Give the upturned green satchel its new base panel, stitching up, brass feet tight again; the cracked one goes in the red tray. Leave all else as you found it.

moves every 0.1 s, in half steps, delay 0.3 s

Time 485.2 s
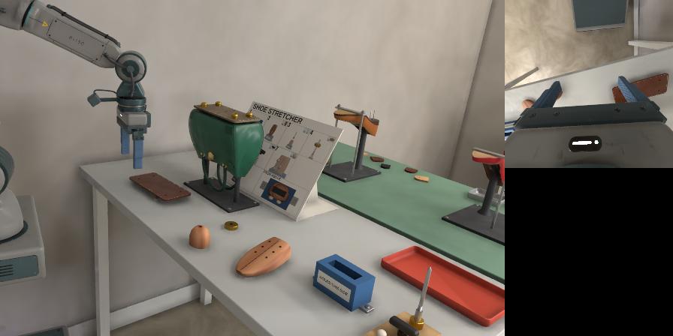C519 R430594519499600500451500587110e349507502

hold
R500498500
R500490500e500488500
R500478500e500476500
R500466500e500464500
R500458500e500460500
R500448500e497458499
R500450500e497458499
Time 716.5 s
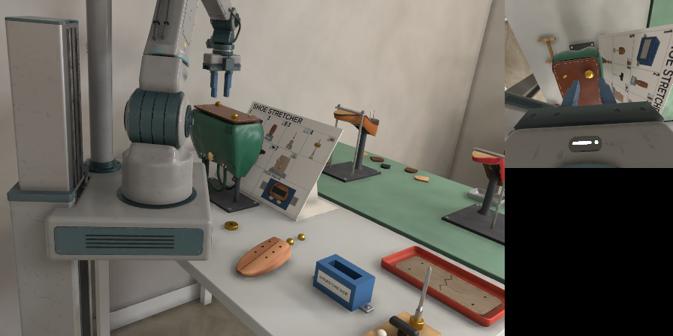C519 R478561600500600500579500562036e461473520

R574502390497444499500
R573520393498442501500
R571534396498440501500
R568548399497438499500
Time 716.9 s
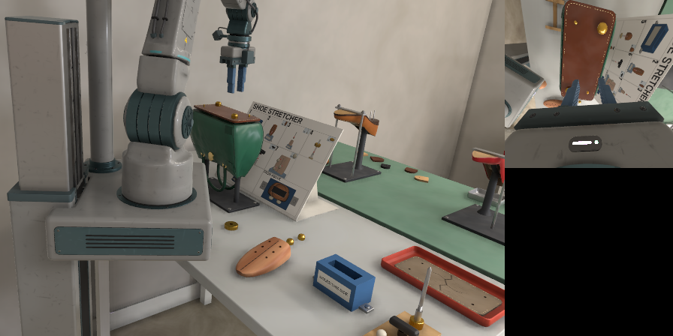C519 R492555580500600501553499585036e465464504

R565558400499436498500
R560570406500436500500
R557576410500434500500
R555584415497434499500e529508515
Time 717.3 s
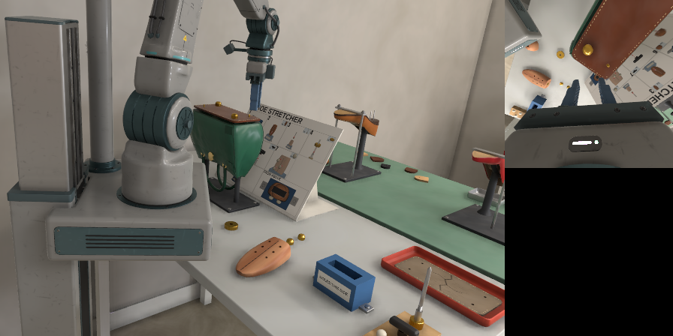C519 R507563558500600500511500599036e468461493

R552590418497436499500
R547596422499438498500
R546598425499438498500
R541602429499440498500
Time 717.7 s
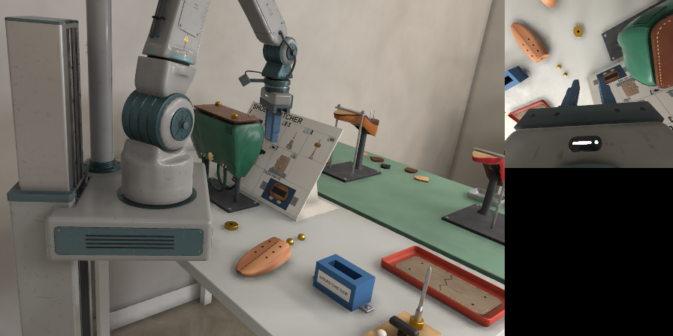C519 R519580539500600500464500593036e474461491

R538604432500442500500
R535608435500446500500
R533610440499450498500
R524604452499458498500
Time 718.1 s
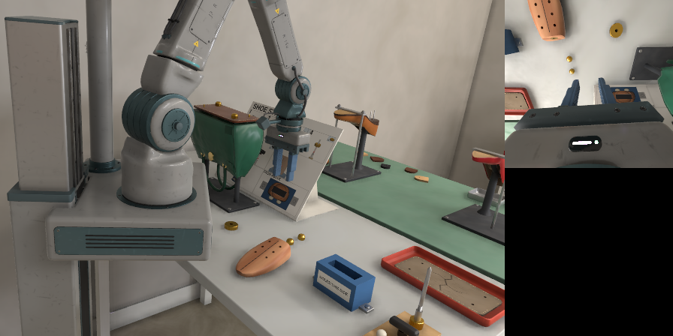C519 R528602524500600500428500569036e488467497

R519594465500468500500
R511572479500482500500
R503550492
R500524500499498498500
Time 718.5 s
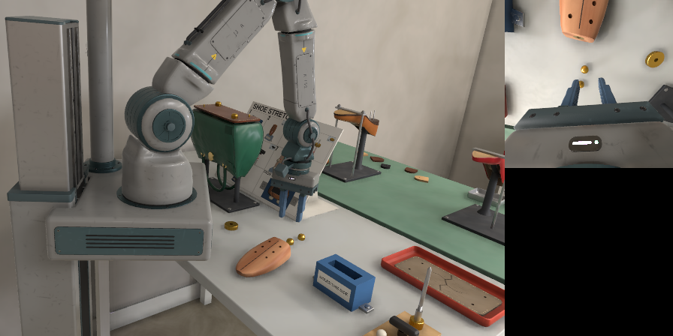C519 R534622513500600500410500544036e511479499

hold
hold
hold
R499516498
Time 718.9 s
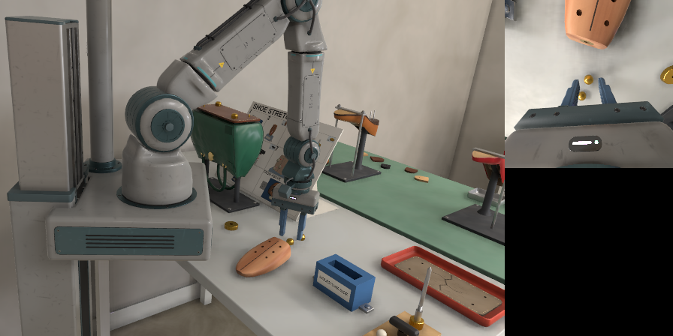C519 R535634511500600500407500536036e520488501

R499532498
R500526500
hold
hold
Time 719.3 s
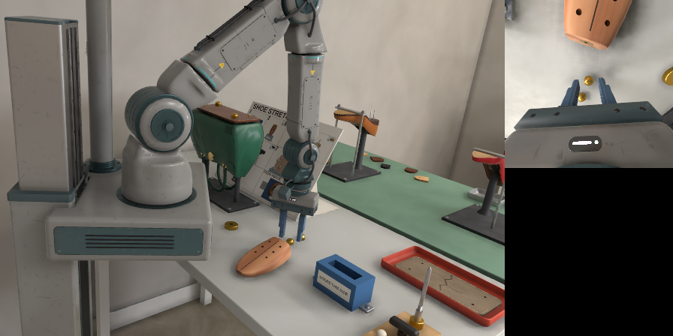C519 R535636510500600500407500536036e521489502

R499500498500500500464
hold
hold
hold
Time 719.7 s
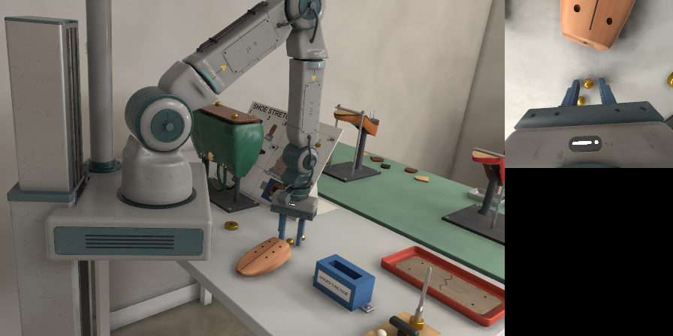C519 R535638510500600500407500536036e523492503

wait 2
R501478502500494500500
R500454504500484500500
R493428515500464500500
R485410527500442500500
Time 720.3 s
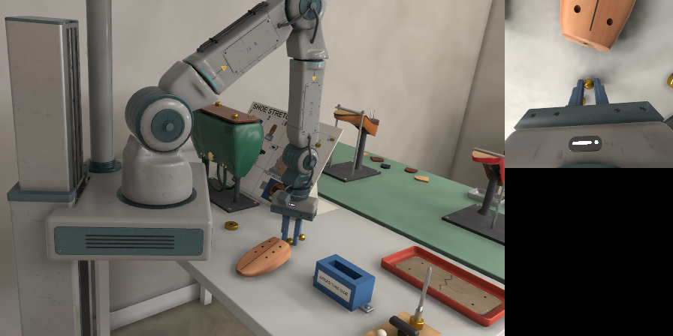C519 R535638510500600500407500536018e523492503

R479396545500422500500
R471390554500410500500
R469392559500402500500
R469396559500400500500
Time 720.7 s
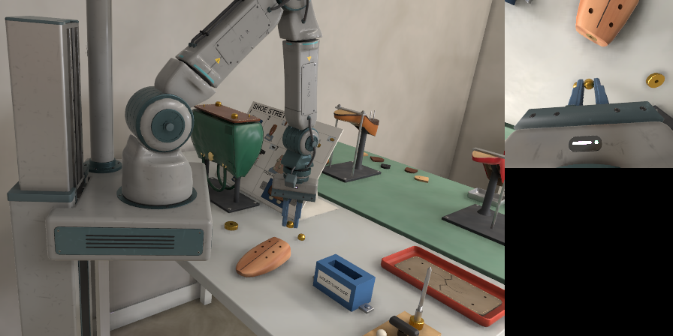C519 R534627513500600500402500518018e513481498

R469400559498398501500
R467402560498398501500
R465406560500398500500
R465406560501398502500
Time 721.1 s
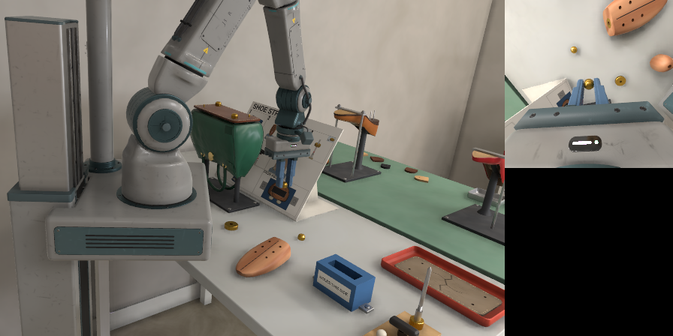C519 R528601525500600500417501444018e498468487

R464406563499398503500e457484489
R461408566498398501500
R454412575500398500500
R452420581501398502500
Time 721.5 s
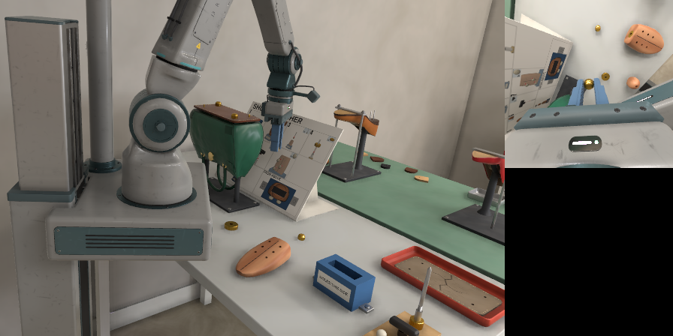C519 R520581538501600500478500403018e488463481

R448444593501404502500
R446472600500414500500
R457510585500434500500
R471536558500454500500
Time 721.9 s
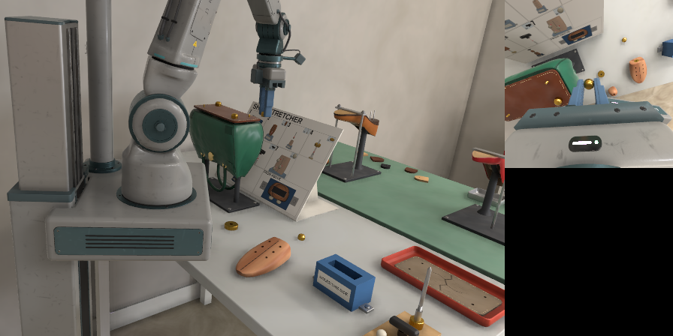C519 R511562553500600500550500414018e482461481

R487544528500476500500
R495534510
R500518500
R499506498
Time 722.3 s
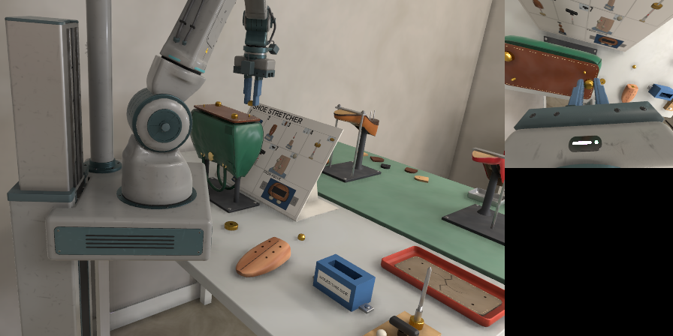C519 R502562570500600500586500449018e493466491

hold
hold
R501502502
R504504505
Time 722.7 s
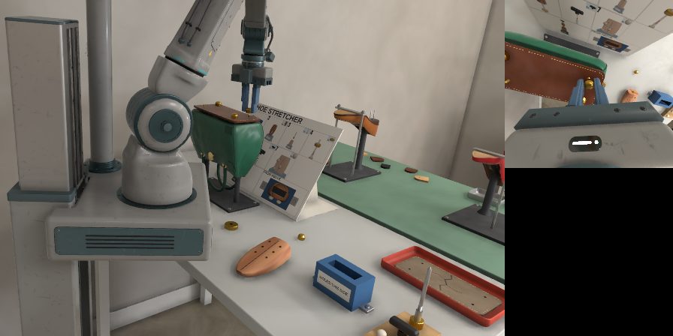C519 R501567572500600500588500452018e495468493

R504506505503500501500
R503508503
R500510500500500500500
R500510500
R500510500
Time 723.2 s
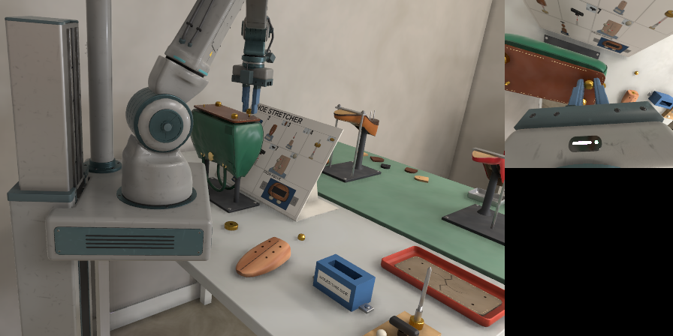C519 R502567573500600500588500452018e496469494

hold
hold
R500504500500550500500
R500504500500600500500
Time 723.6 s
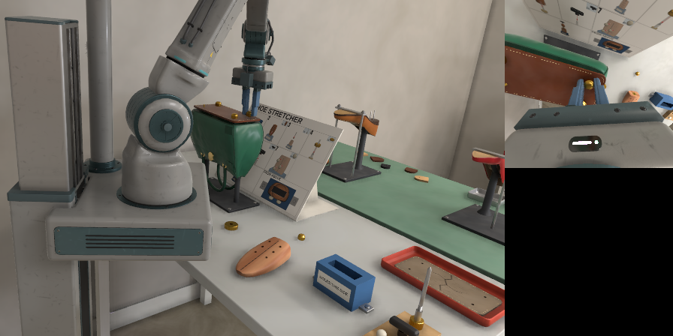C519 R502569572500600500588500452018e497469494

R500504500502622499500
R500504500503622501500
R500504500503622501500
R500504500501624502500
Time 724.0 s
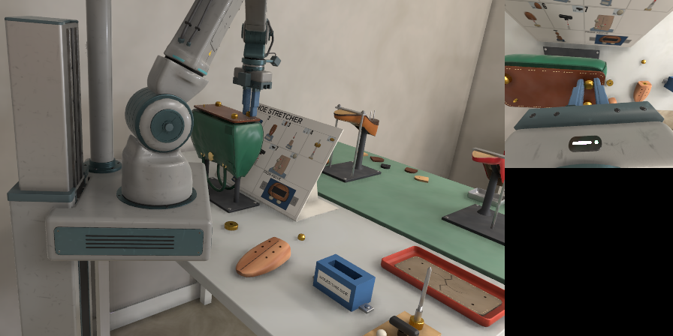C519 R502569572500600500566500425018e494468495

R500504500501624502500
R501504502501624502500
R499504503503624501500
R499504503502624499500
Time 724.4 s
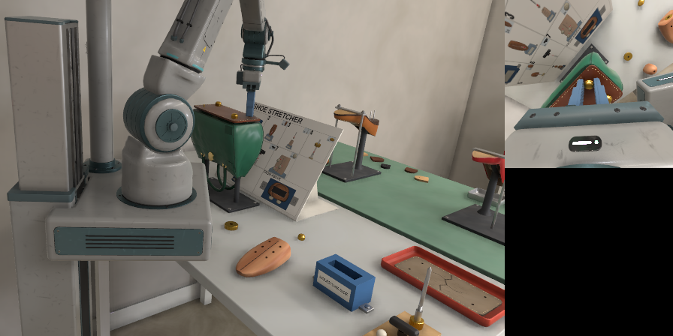C519 R502569572500600500483500401018e488466497

R499504503501624502500
R501504502503624501500
R501504502502624499500
R501502502501624502500
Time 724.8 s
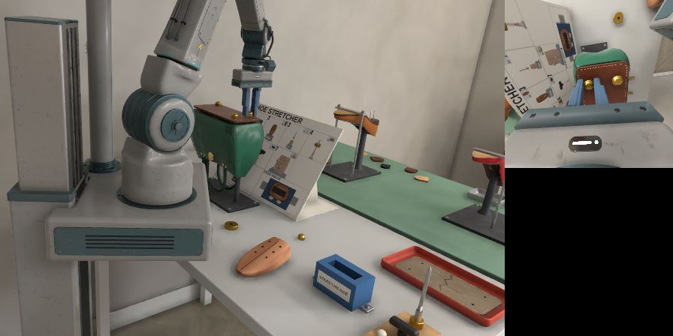C519 R502569572500600500413500452018e483466499

R501502502501624502500
R501502502502624499500
R501502502502624499500
R501502502503624501500
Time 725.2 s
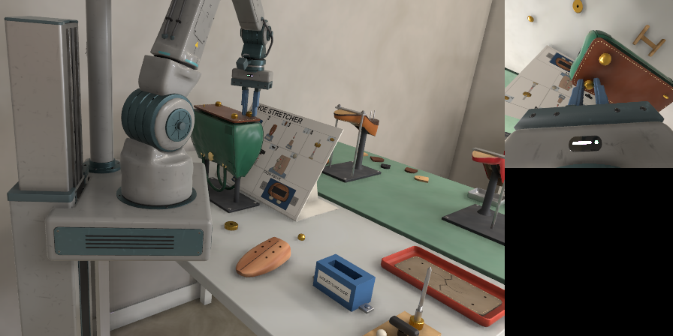C519 R502569572500600500408500538018e479465500

R503502501503624501500
R503502501503624501500
R502502499503624501500
R502502499503624501500
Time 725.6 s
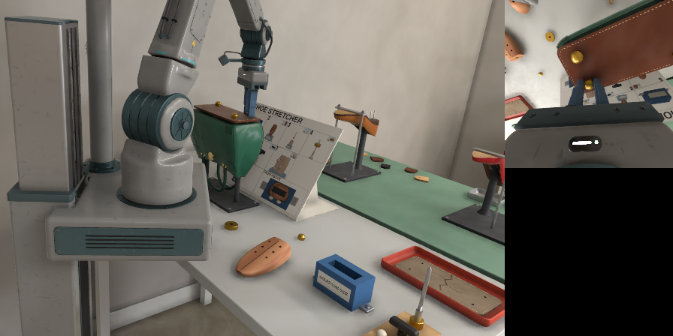C519 R502569572500600500472500596018e475465501

R502502499500624500500
R502502499500608500514
R501502497500526500511
R499502498500436500500
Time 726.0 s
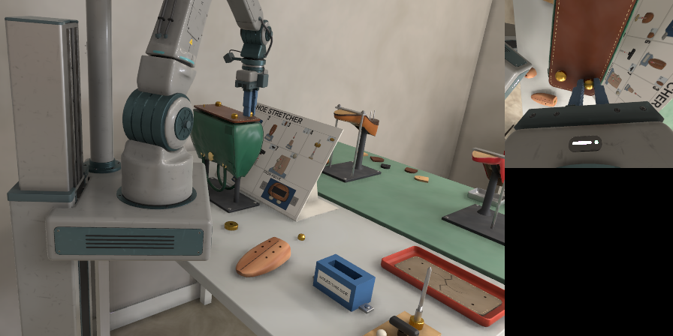C519 R502569572500600500557500582018e472465503

R500500500500388500500
R500500500500378500500
R500500500499378498500
R500498500499378498500
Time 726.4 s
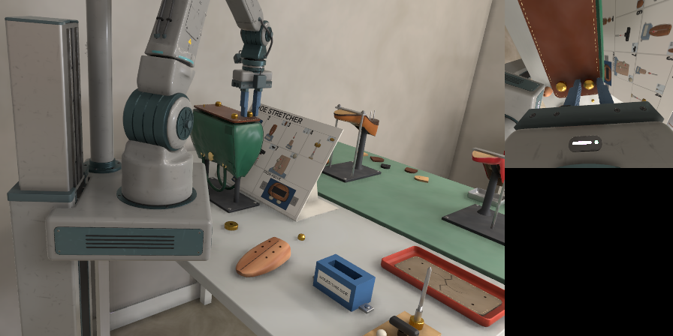C519 R502570572500600500573500568029e472465503

R500498500500378500500e509500495
R502500499500378500500
R500500500499378498500
R499500498499376498500
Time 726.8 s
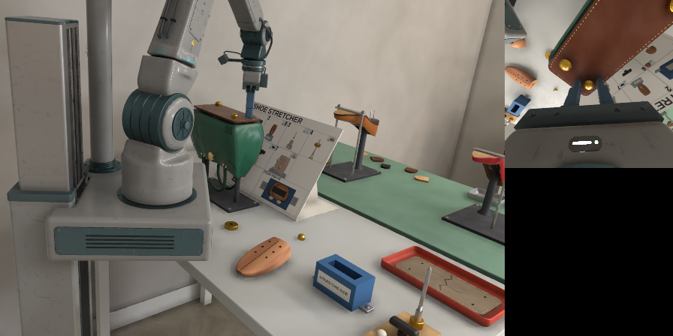C519 R502570572500600500493500600029e475465502

R499500498497376499500
R500500500498378501500
R500500500500378500500
R502500499500378500500
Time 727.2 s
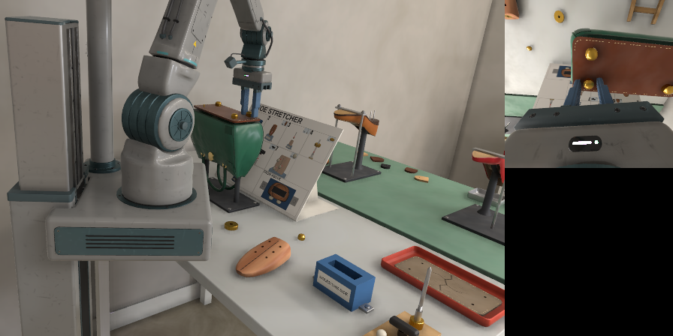C519 R502570572500600501424500566029e477465500

R500500500499378498500
R500500500499378498500
R500500500499378498500
R500500500499378498500
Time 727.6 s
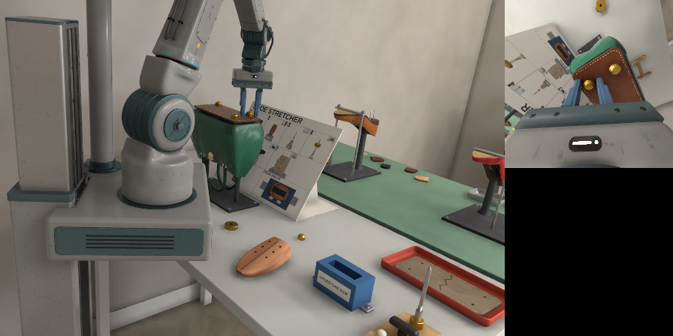C519 R502570572500600501404500470029e482465499

R500500500500378500500
R500500500498378501500
R501500497499378498500
R500500500499378498500
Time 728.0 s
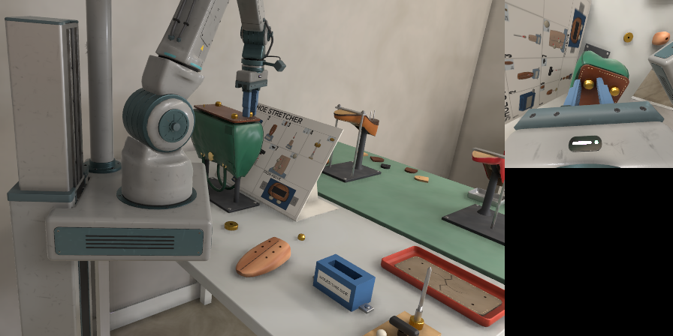C519 R502570572500600500453500412029e486466497

R500500500500378500500
R500500500500386500500
R500500500500428500500
hold
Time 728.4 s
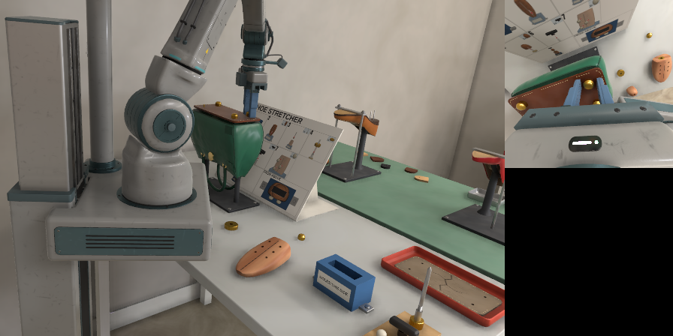C519 R502570572500600500550500413029e492468495

R500500500500496500500
hold
hold
R500500500500550500470
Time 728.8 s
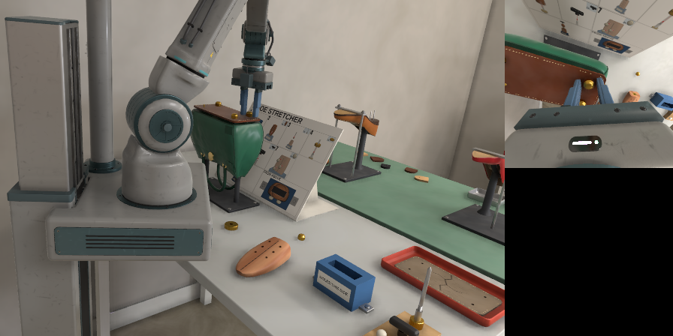C519 R502569572500600501588500452029e497469494

R500500500500600500500
R500498500500622500500
R499498498501622502500
R499498498501622502500
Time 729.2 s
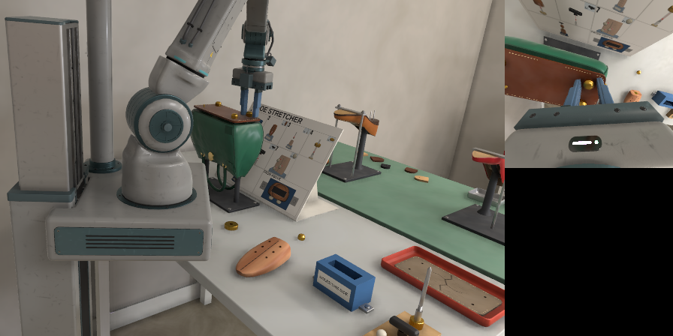C519 R502570572500600501586500449029e496469494

R499498498500622500500
R500498500500622500500
R500498500502622499500
R500498500502622499500
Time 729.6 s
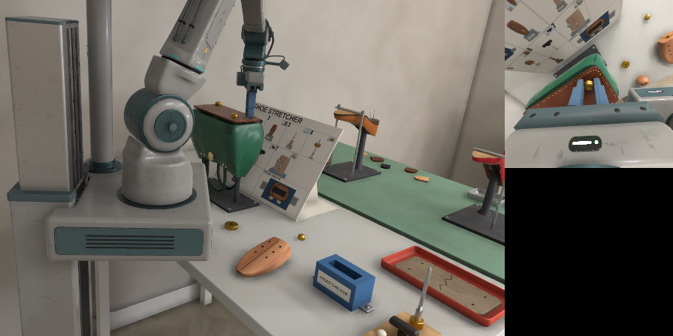C519 R502570572499600500505500400018e489467496

R500498500503622501500
R500498500503622501500
R500496500500622500500
R500496500500622500500
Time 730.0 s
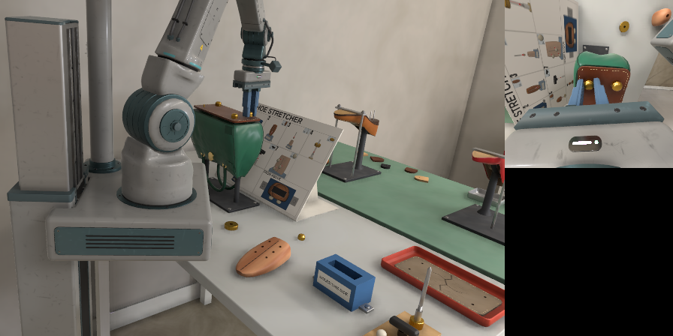C519 R502570572500600500425500434018e484466498

R500496500503624501500
R500496500503622501500
R500496500501622502500
R500496500501622502500
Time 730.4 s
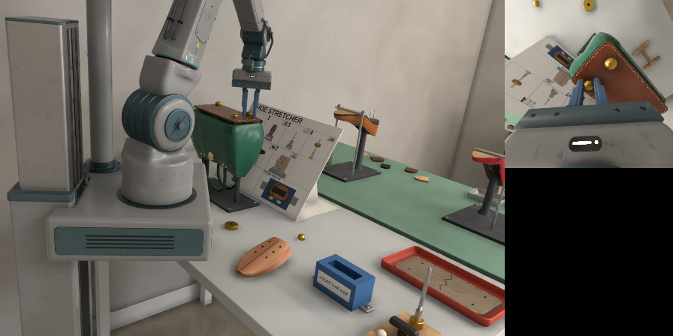C519 R502570572500600500401500517018e480465500

R500496500503622501500
R500496500502622499500
R502496499502624499500
R502496499503622501500
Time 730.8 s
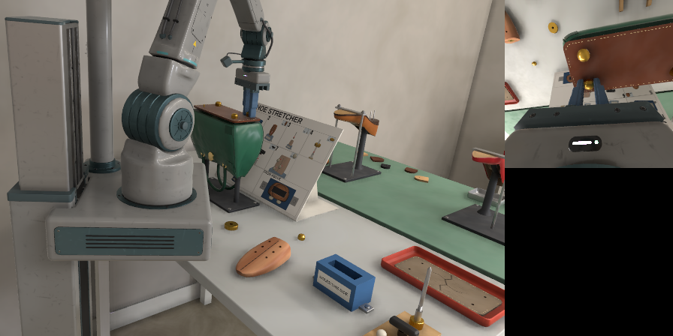C519 R502570572500600500452500588018e476465501

R502496499503622501500e478498509
R502496499502622499500
R502496499500606500514
R501496497500524500512
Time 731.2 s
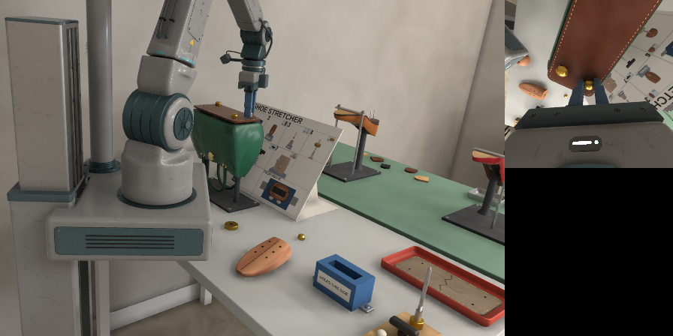C519 R502570572500600500539500592018e473465503

R499498498499432498500
R499502498499386498500
R500502500499378498500
R500500500500378500500
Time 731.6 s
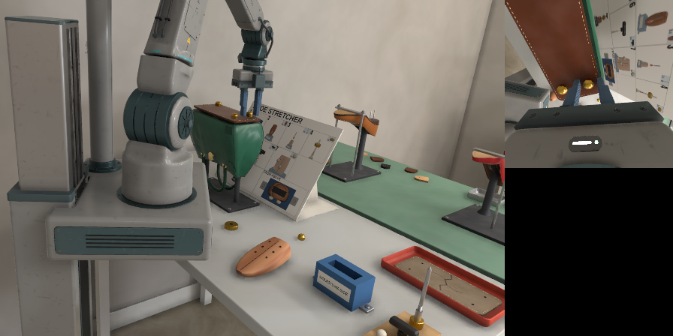C519 R502569572499600500585500553030e470465504

R500500500500378500500
R500500500499378498500
R499500498497378499500
R499500498497378499500
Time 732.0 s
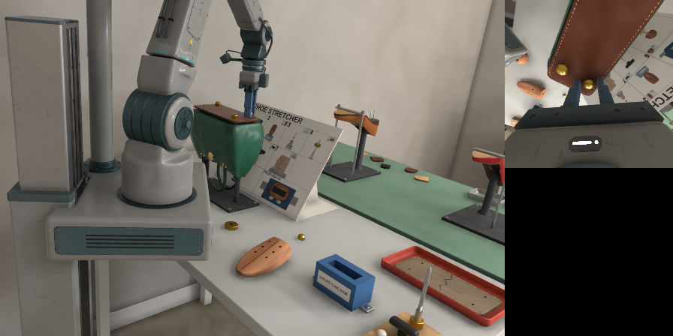C519 R502570572500600501515499599030e473465502

R500500500500378500500
R500500500500378500500
R500500500499378498500
R500500500499378498500
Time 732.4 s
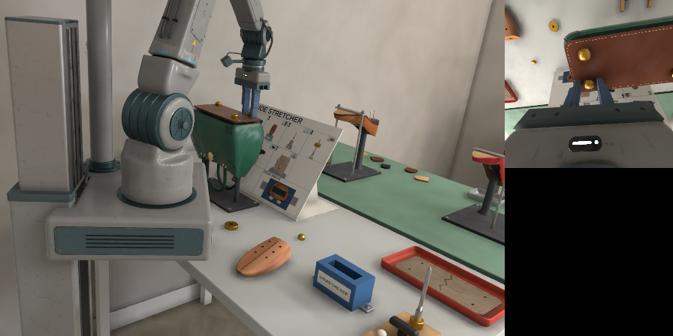C519 R502570572500600500432500574030e477465501

R500500500497378499500
R500500500497378499500
R500500500500378500500
R500500500500378500500
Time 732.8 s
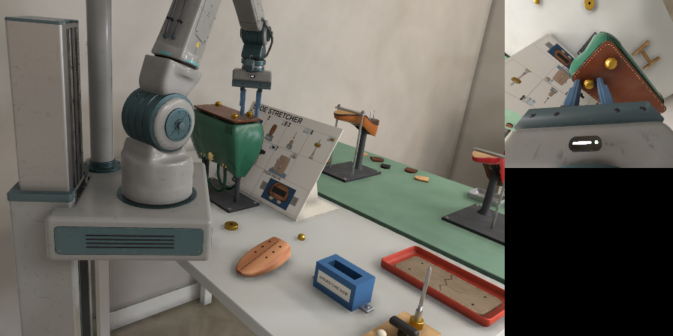C519 R502570572500600501400500493030e481465499

R501500497500378500500
R500500500499378498500
R500500500499378498500
R500500500499378498500
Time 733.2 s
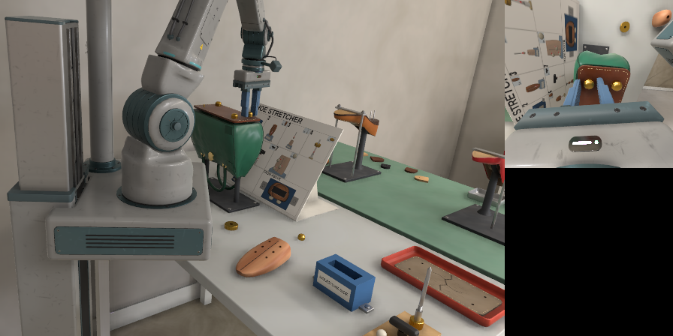C519 R502570572500600500443500418030e485466498

R500500500498378501500
R499500498498378501500
R500500500500386500500e524508491
R500500500500426500500
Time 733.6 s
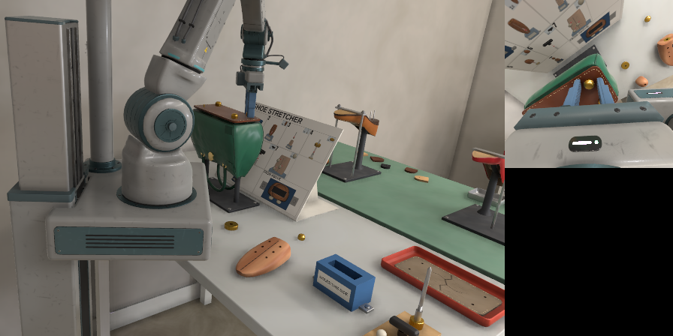C519 R502570572500600500518500402030e491467496

R500500500
hold
hold
R500500500502550499469
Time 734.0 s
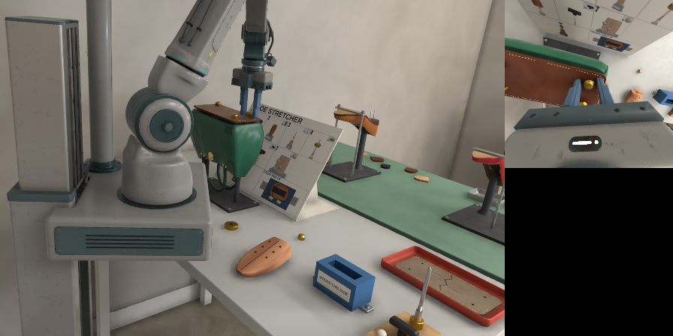C519 R502570572500600500587500450030e496469495

R500500500502600499500
R499498498500622500500
R499498498501622502500
R499498498501622502500
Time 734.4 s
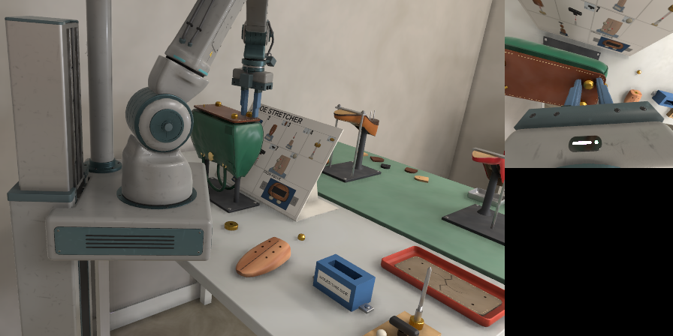C519 R502570572500600500581500441019e495469495

R500498500500622500500
R500498500500622500500
R500498500503622501500
R500498500503622501500
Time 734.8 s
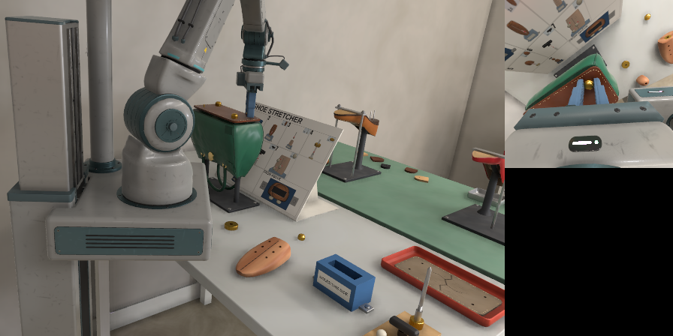C519 R502570572500600500504500400019e489467497

R500498500502622499500
R500498500500622500500
R500498500501622502500
R500498500503622501500
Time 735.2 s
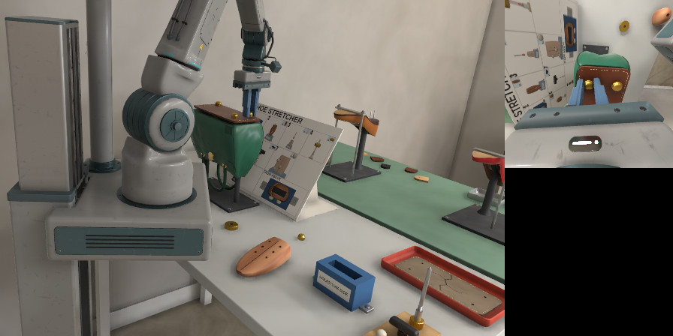C519 R502570572500600500433500426019e484466498

R500498500503622501500
R500498500501622502500
R500498500501622502500
R500498500501622502500
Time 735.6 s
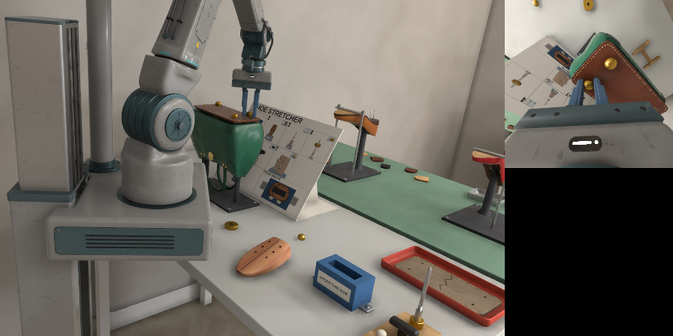C519 R502570572500600500402500517019e480465500

R500498500501622502500
R500498500503624501500
R500498500502624499500
R500498500502622499500
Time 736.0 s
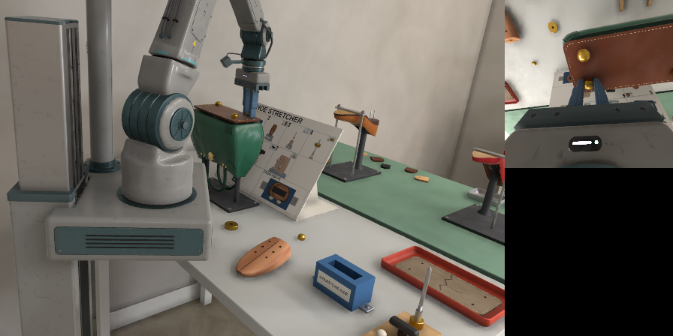C519 R502570572500600500452500588019e476465501

R502498499503622501500
R502498499503622501500
R502498499502606499515
R501498497500522500511
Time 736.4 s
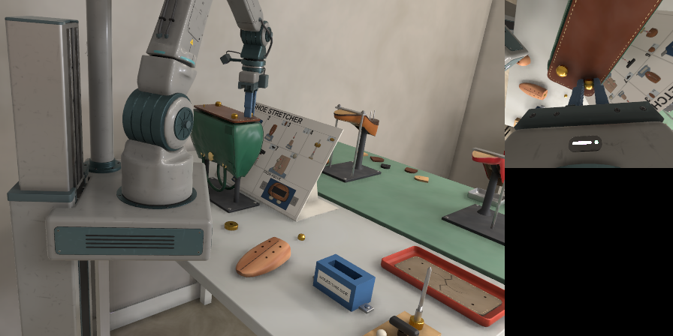C519 R502570572500600500539500592019e473465503

R499498498500432500500
R500500500499386498500
R500500500499378498500
R500500500499378498500
